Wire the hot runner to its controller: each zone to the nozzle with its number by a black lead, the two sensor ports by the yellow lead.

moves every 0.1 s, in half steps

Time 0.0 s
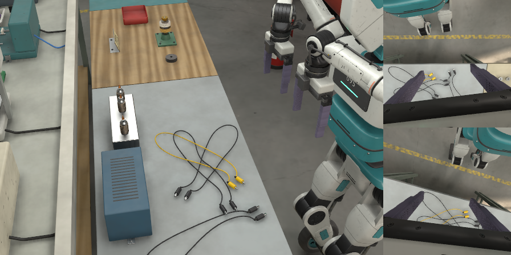C538 R571740619500600500531500405128e593667691 L584725541500600500531500405128e629672484

hold
B504500496
B516500487
B531499475
B545499464
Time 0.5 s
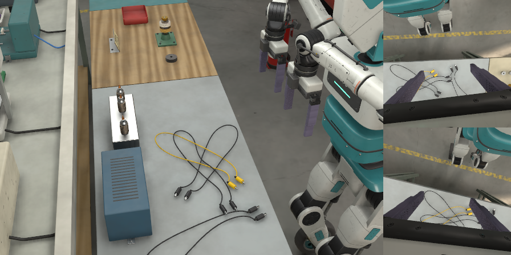C538 R564740621500600500526500403128e590667692 L573725543500600500526500403128e619672483

B554498456
B557498453
R501500502 L499500503 B554498455
B547498461
B537498470
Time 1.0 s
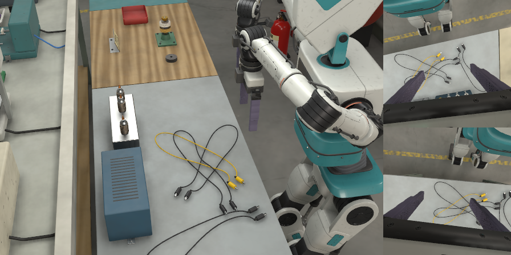C538 R542740630500600500510500401128e579667695 L537726551500600500510500400128e573672485

B523499481
R502498499 L503498498
R503498498
hold
hold
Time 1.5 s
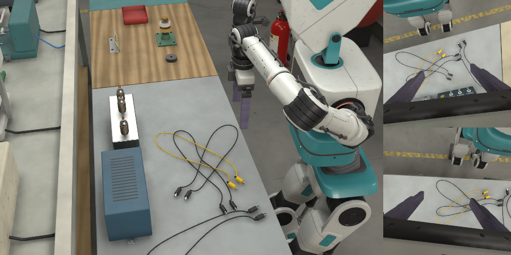C538 R540740632500600500508500400128e577667696 L534725553500600500508500400128e564672486

hold
hold
hold
hold
R497500502500502500500
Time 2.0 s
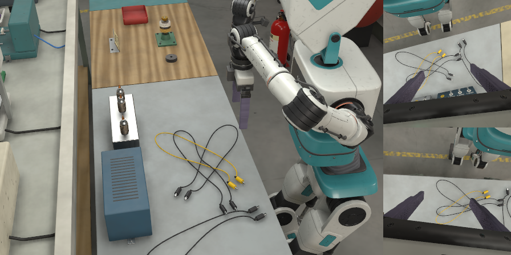C538 R539740632500600500508500400128e577667696 L533725553500600500508500400128e564672486

R494498506498506501500
R491496512497514502500
R486494520494520501500
R482494524492526502500
R479494531490530503500
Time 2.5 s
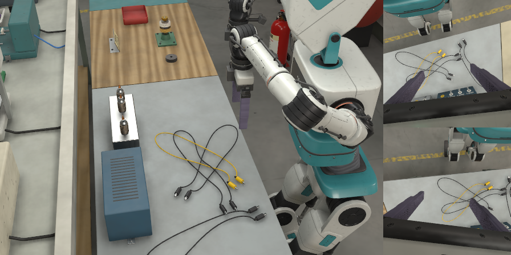C538 R536739636498600495490495401128e580670700 L533725553500600500508500400128e564672486

R477496536489536502500
R476498542487542498500
R474500547486546499500
R475506549483550498500
R476512551481552495500
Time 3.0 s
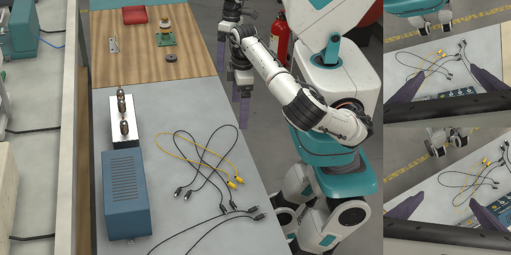C538 R529739649494598482450481415128e587681711 L533725553500600500508500400128e564672486

R479518552479554491500
R481528551479556487500
R482536545477556484500e518582531
R484546537475556480500e514584524
R486556524474554476500e507596519
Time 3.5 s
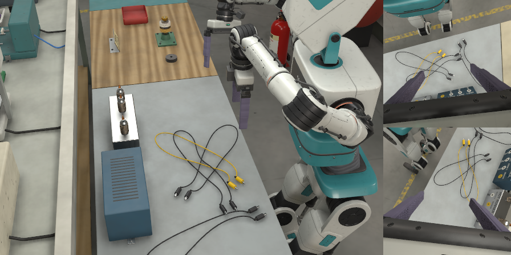C538 R525749661494592462412477458128e592704720 L533725553500600500508500400128e564672486

R488564512474550471500
R489572497475548468500e492606502
R491576480474544464500e482610492
R492576458475538461500e470610480
R495578443480532458500e462602471
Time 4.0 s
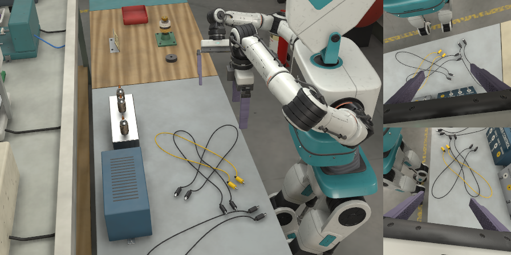C538 R522769655503581441400504501128e589733720 L533725553500600500508500400128e564672486

R493576425484528456500e456600461
R489568409486522460500e448592450
R478556395491518464500e436582438
R460544384495518471500e422564430
R445532377500516479500e415544425
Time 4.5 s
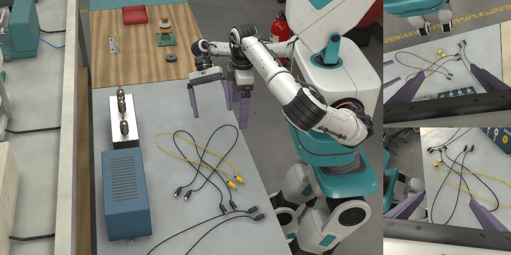C538 R515785628517571431409539517128e572757705 L533725553500600500508500400128e564672486

R438520374505512488500e410524421
R441510375510508494500e411508418
R448504375512508497500e414494416
R453498379515508503500e421480416
R460494387517506506500e428470417
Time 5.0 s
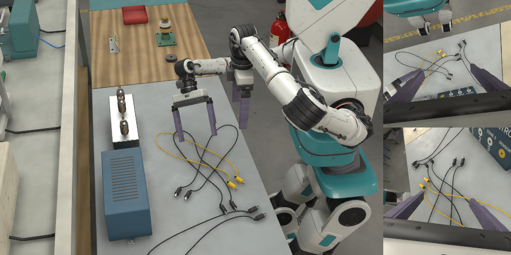C538 R500787594517578439413541528128e547758682 L533725553500600500508500400128e564672486

R464490394519506510500e435460420
R469488402520506511500e443454422
R470486413521506516500e452452426
R473484426520506518500e462452430
R476484435517506518500e469450439
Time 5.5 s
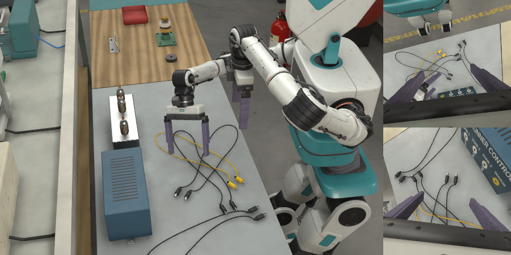C538 R492783570504589456411523538128e532746660 L533725553500600500508500400128e564672486

R477484444516504519500e477450449
R477484453514504520500e484460452
R481482460512504516500e488464456
R485484470511504515500e492466466
R484488477508504514500e494472474
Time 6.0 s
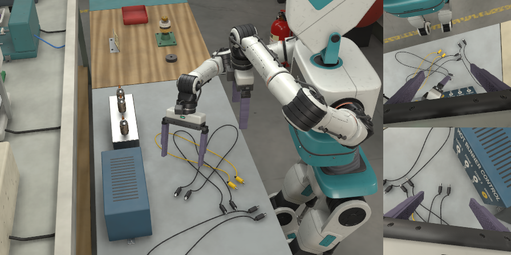C538 R487779559489594467410505544128e527734647 L533725553500600500508500400128e564672486

R490490483504504511500e496482481
R494492490e497490488
R497496495501500502500e500494496
hold
hold
hold
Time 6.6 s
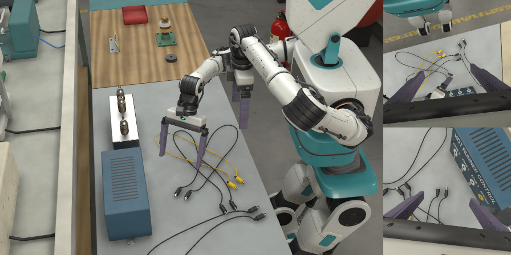C538 R485778557485594469411500545128e526731644 L533725553500600500508500400128e564672486

R499508498500500500460
R498518497500500500460
R496530493500498500460
R495540491500496500460
R496548489500496500460
